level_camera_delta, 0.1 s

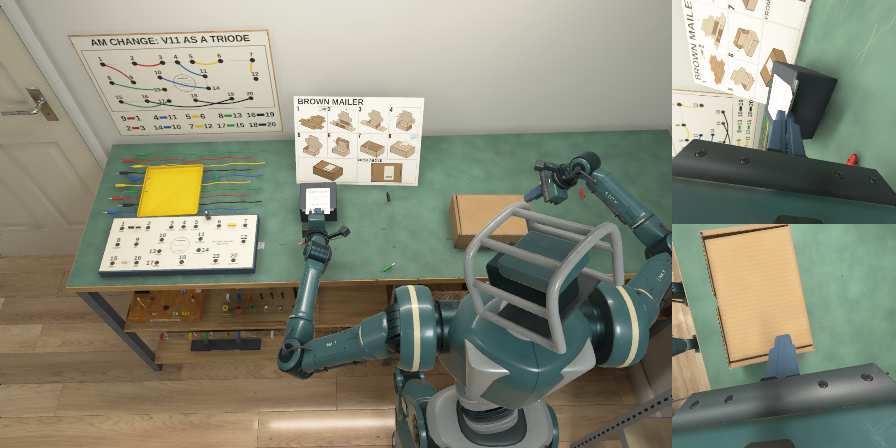R 558 1219 926, -42 89 16, 2 -17 99, 0. L -87 1274 920, -2 35 93, 0 94 -35, 0. Base. Camera 1360, -2 82 57, 100 2 0

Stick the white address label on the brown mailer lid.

R500500500 L501485494498500500501 B500500500
